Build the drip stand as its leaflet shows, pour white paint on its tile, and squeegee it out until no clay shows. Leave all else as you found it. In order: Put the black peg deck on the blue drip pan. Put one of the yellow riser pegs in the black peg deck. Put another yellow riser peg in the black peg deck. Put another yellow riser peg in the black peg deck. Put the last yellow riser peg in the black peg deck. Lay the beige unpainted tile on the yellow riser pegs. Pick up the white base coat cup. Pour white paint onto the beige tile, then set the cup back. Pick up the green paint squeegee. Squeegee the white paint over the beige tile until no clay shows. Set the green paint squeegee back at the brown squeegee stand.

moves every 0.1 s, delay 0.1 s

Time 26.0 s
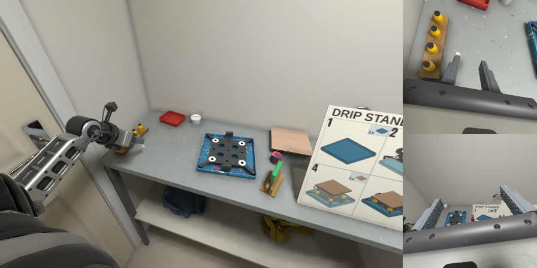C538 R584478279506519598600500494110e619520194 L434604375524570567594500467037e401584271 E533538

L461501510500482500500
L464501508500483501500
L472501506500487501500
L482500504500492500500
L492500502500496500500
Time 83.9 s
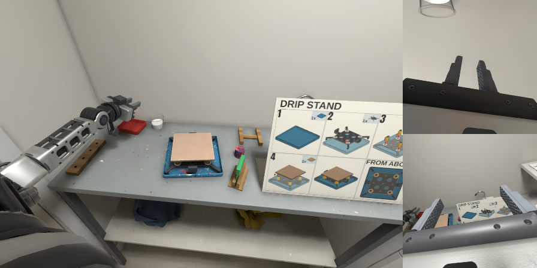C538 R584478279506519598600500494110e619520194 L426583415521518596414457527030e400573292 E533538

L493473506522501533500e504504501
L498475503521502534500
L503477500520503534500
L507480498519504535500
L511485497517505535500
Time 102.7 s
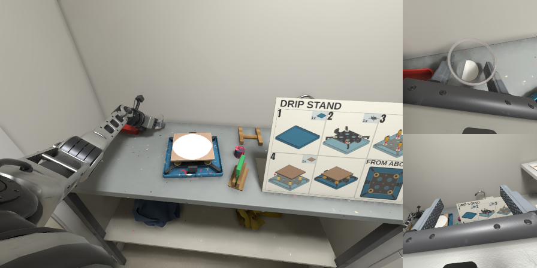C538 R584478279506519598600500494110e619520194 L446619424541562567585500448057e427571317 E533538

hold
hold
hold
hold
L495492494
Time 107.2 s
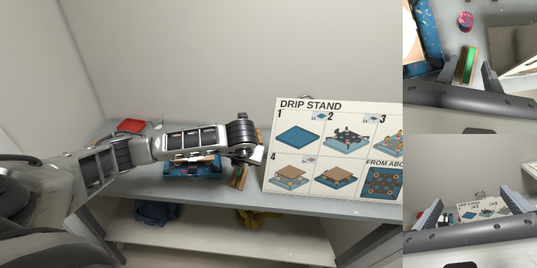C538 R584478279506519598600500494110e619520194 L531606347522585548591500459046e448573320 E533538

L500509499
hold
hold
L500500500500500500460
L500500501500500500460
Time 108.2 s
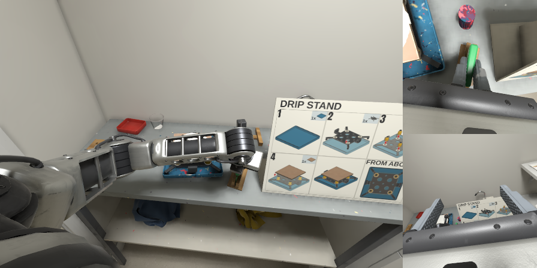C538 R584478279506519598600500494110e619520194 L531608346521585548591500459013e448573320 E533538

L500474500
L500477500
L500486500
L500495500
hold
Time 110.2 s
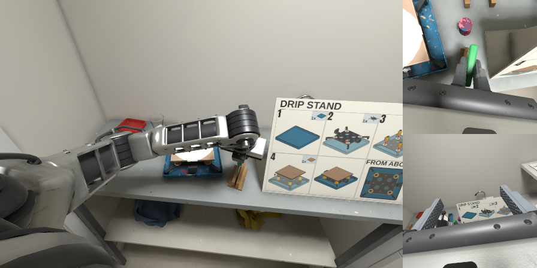C538 R584478279506519598600500494110e619520194 L531598347522585548591500459013e449570322 E533538

hold
hold
hold
L497493502500505500500
L492487504500510500500
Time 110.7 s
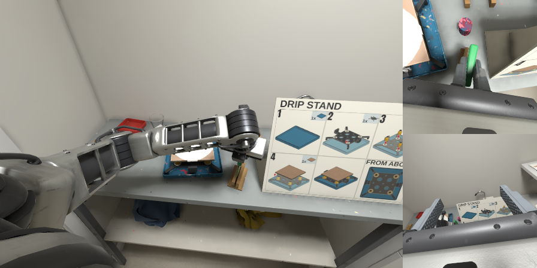C538 R584478279506519598600500494110e619520194 L531597346522585548591500459013e448569322 E533538

L481484508500514500500
L469485513500517500500
L461488516500518500500
L458489517500519499500
L457490517499519500500
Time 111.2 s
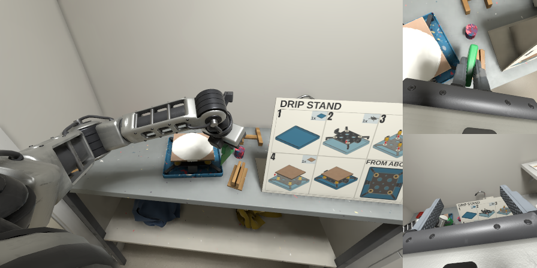C538 R584478279506519598600500494110e619520194 L516590353535585540575500434013e424559321 E533538

L456490517500519500500
L456491517500518500500
L458492516500518500500
L467498512500517500500
L477505508500514500500
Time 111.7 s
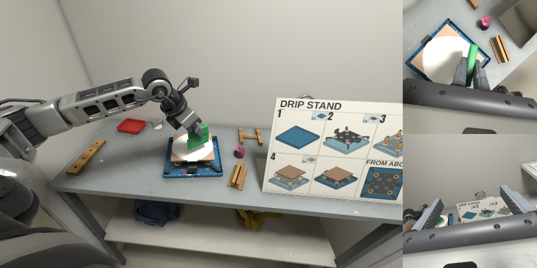C538 R584478279506519598600500494110e619520194 L494585361546585527551500414013e406548314 E533538

L487514503500508500500
L495520501500503500500
L499515500
hold
hold
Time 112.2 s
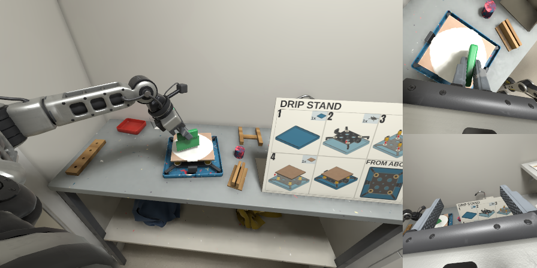C538 R584478279506519598600500494110e619520194 L487592363549585520539500408013e402546310 E533538

hold
hold
hold
hold
L500501500
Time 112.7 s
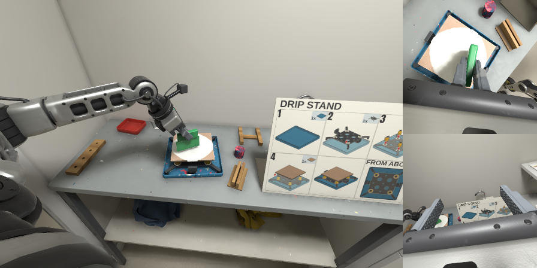C538 R584478279506519598600500494110e619520194 L488592363549585520539500408013e402546311 E533538

L498505505
L496509511
L494508514500501500500
L494504515
L493500515
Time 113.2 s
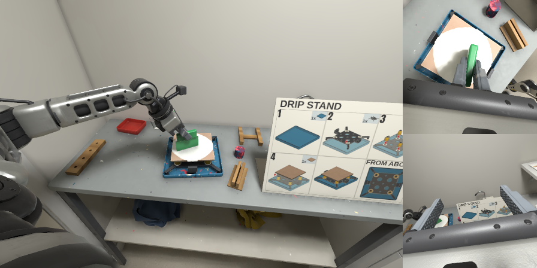C538 R584478279506519598600500494110e619520194 L486595367549585520538500408013e403547311 E533538

L494500515
L494500516
L493500516
L493500515
L494500515
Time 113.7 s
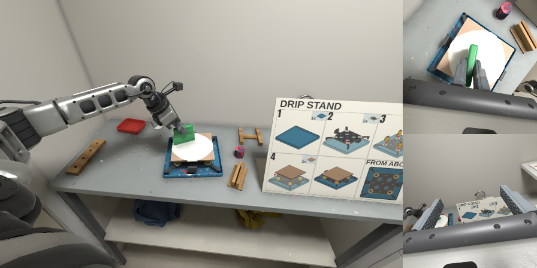C538 R584478279506519598600500494110e619520194 L482595376549585520538500407013e405549313 E533538

L494500515
L494500515
L493500515
L493500515
L494500516
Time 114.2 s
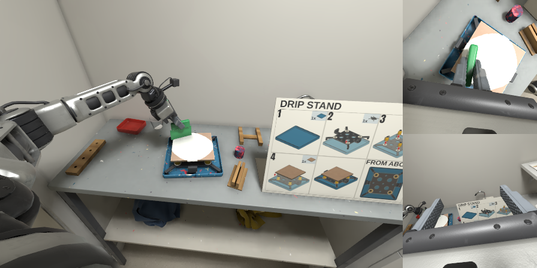C538 R584478279506519598600500494110e619520194 L478595385549585520538500407013e410551316 E533538

L494500516
L494500515
L494500513
L497500508
hold
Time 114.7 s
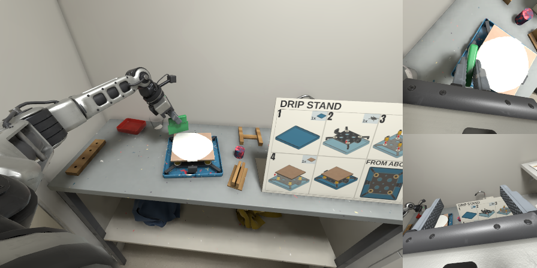C538 R584478279506519598600500494110e619520194 L475595392549585520538500407013e414553318 E533538

hold
hold
hold
hold
L506492495
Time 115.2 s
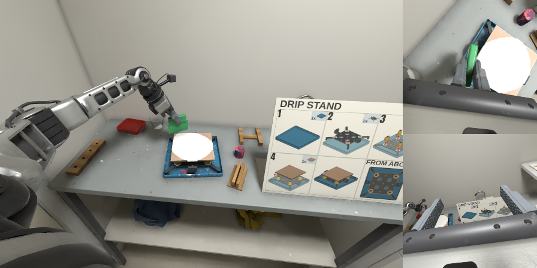C538 R584478279506519598600500494110e619520194 L475595393549585520538500408013e414553318 E533538

L514485489
L527489480
L538497473
L536504473
L528506478
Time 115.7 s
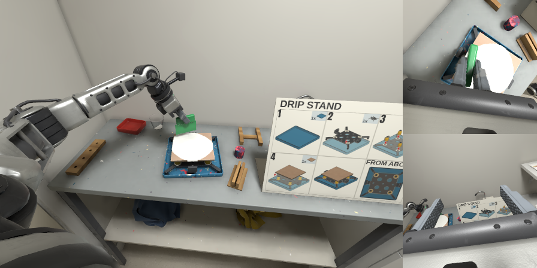C538 R584478279506519598600500494110e619520194 L489591383549585520538500408013e414553318 E533538

L518508481
L510508483
L506505484
L506502484
L507501484
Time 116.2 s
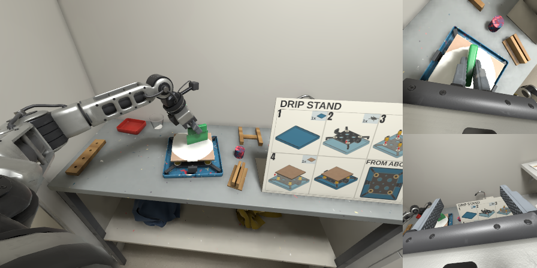C538 R584478279506519598600500494110e619520194 L496594374549585520538500408013e413554317 E533538

L507501484
L507500483
L506500483
L507500484
L507500484
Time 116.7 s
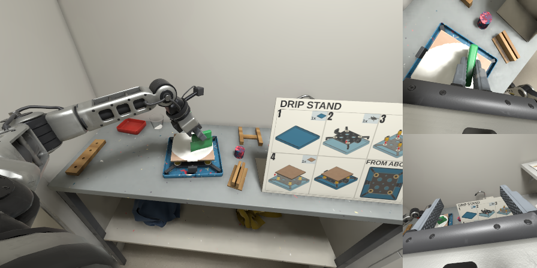C538 R584478279506519598600500494110e619520194 L500595364549585520538500408013e411554316 E533538

L507500483
L507500483
L507500484
L507500484
L507500484
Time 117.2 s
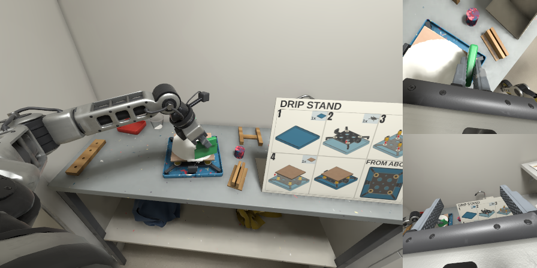C538 R584478279506519598600500494110e619520194 L503595356549585520538500408013e411554316 E533538

L506500485
L503500491
L501500497
hold
hold
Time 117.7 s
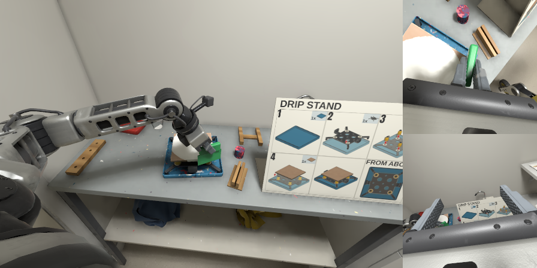C538 R584478279506519598600500494110e619520194 L506595350549585520538500408013e411555315 E533538

hold
hold
L500492501500497500500
L499485503500493500500
L498488506500488500500
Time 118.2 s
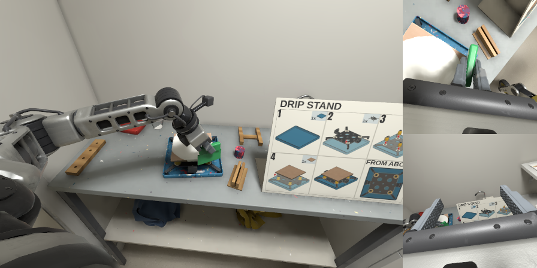C538 R584478279506519598600500494110e619520194 L506594350549585521540500408013e411554316 E533538

L497496508500484500500
L498500510500481500500e506500504
L498501509500481500500e507502504
L497500509501481501500
L496500509500481500500
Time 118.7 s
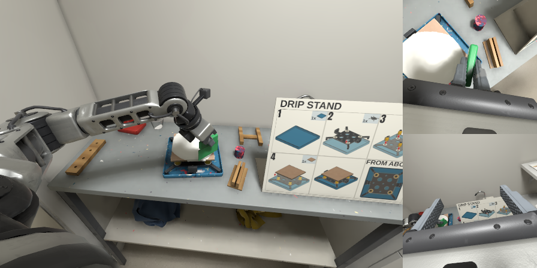C538 R584478279506519598600500494110e619520194 L504591355539585536568500426013e414555318 E533538

L497500509500481500500
L496500509500481500500
L496500508500481500500
L496500508500481500500
L496501508500481501500
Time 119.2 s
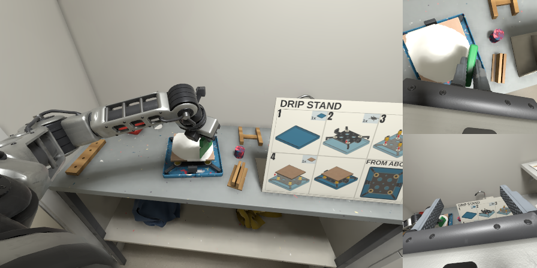C538 R584478279506519598600500494110e619520194 L503591359526585546588499452013e419558319 E533538

L496501508500481501500
L496500508501481500500
L496500507501481500500
L496500507500481500500
L496500507500481500500
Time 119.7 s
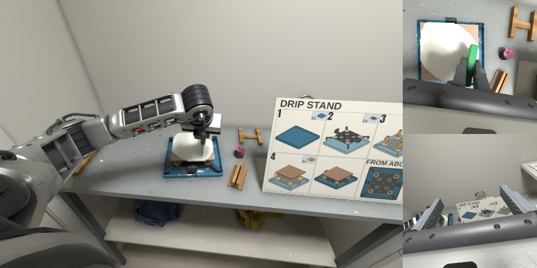C538 R584478279506519598600500494110e619520194 L500591364506585553599500490013e429562322 E533538

L496500507500482500500e514495507
L496500507500482500500e512487509
L496500507500481500500e512486509
L496501505500482500500e512487508
L495503503500485500500e508489506
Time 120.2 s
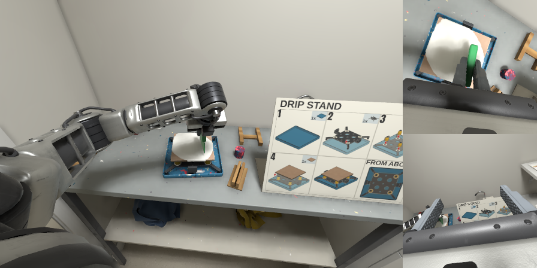C538 R584478279506519598600500494110e619520194 L498591368488585552597500522013e435558325 E533538

L493506502500489500500e502490504
L489508498e493492501
L486506495500499500500e486491499
L484504493e483494497
L484502493e483496496
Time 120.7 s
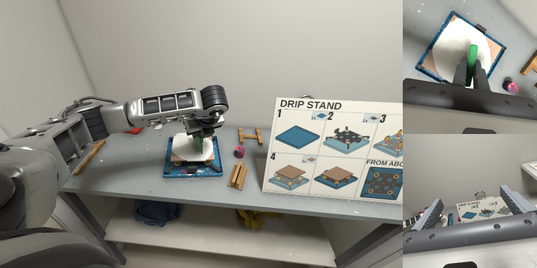C538 R584478279506519598600500494110e619520194 L493594368480585549592500538013e434553327 E533538

L484502493
L484501493
L483500493
L483499493
L484500493
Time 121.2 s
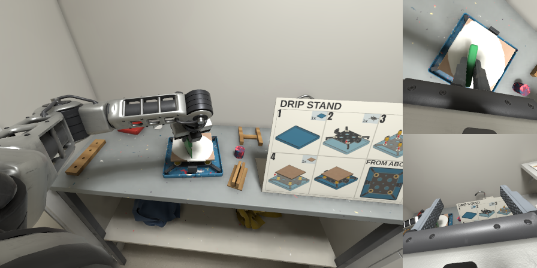C538 R584478279506519598600500494110e619520194 L483595363480585549593500538013e422551323 E533538

L484500494
L484500494
L483500493
L483500493
L484500493
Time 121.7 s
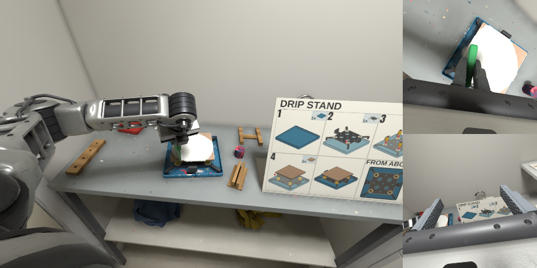C538 R584478279506519598600500494110e619520194 L475595360480585549593500538013e415549320 E533538

L484500493
L485500494
L491500497
hold
L500500500
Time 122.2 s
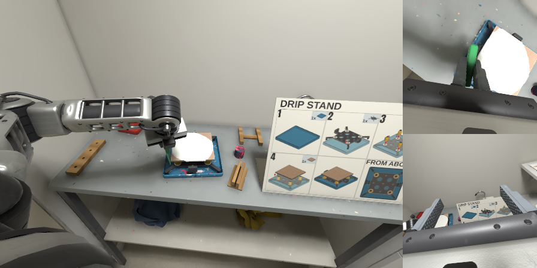C538 R584478279506519598600500494110e619520194 L468595357480585549593500538013e408545316 E533538

hold
hold
hold
L501498501
L505492506
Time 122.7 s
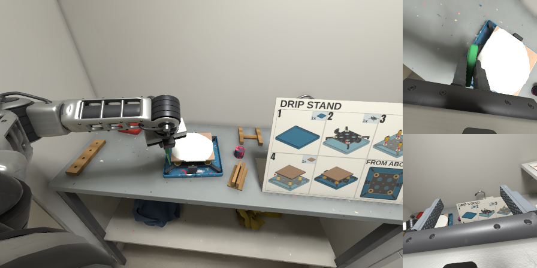C538 R584478279506519598600500494110e619520194 L468595357480585549593500538013e408545316 E533538

L510486514
L520490527
L527498538
L527504536
L523506528
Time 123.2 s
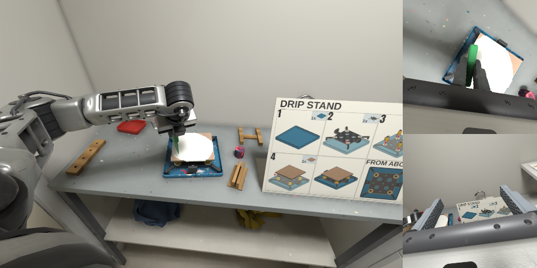C538 R584478279506519598600500494110e619520194 L477591370480585549592500538013e421549323 E533538

L519507517501500500500
L517508510e517503506
L516506507e517501506
L516502507500500500500
L516501507
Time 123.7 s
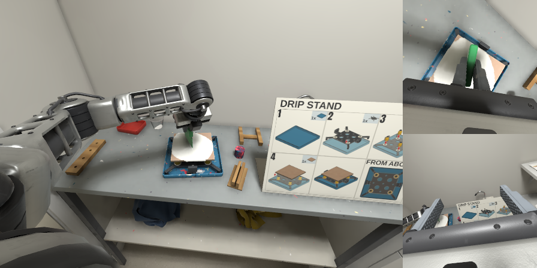C538 R584478279506519598600500494110e619520194 L487594378479585549592500538013e431551327 E533538

L517501506
L517500506
L517499507
L516500507
L516500507
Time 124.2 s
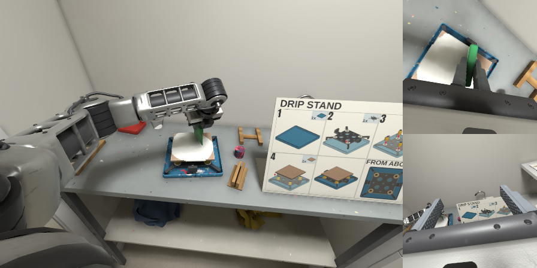C538 R584478279506519598600500494110e619520194 L495594381479585549592500538013e439552328 E533538

L517500507
L517500507
L517500507
L517500507
L516499506
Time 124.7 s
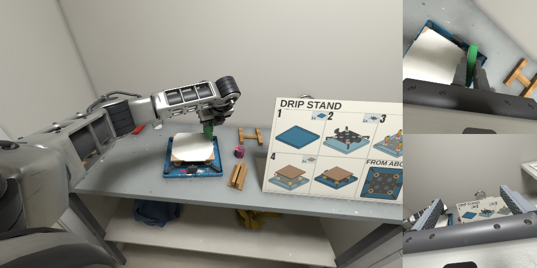C538 R584478279506519598600500494110e619520194 L505595385479585549592500538013e452552330 E533538

L514499506
L509500504
hold
hold
hold
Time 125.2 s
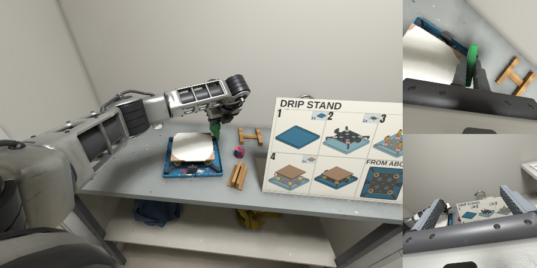C538 R584478279506519598600500494110e619520194 L510595388479585549592500538013e456551330 E533538

hold
hold
L495492493
L489486485
L480490472
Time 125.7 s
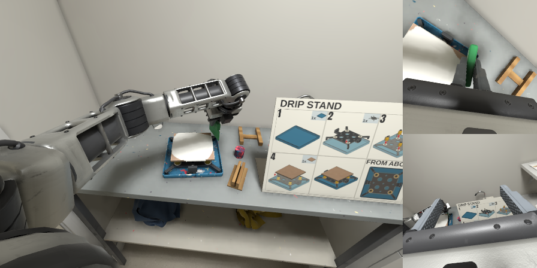C538 R584478279506519598600500494110e619520194 L509593386480585549592500538013e455551330 E533538

L472499462
L472505464
L477507473
L482508483
L484509490
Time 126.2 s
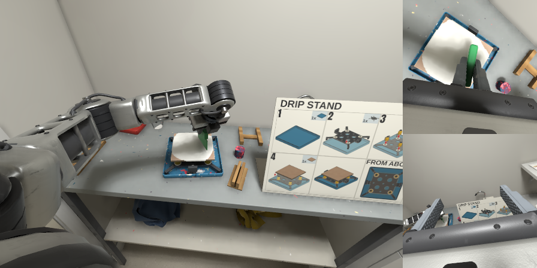C538 R584478279506519598600500494110e619520194 L497592370480585550592500538013e438553328 E533538

L484506493
L483503493
L483501493
L483500493
L483500493
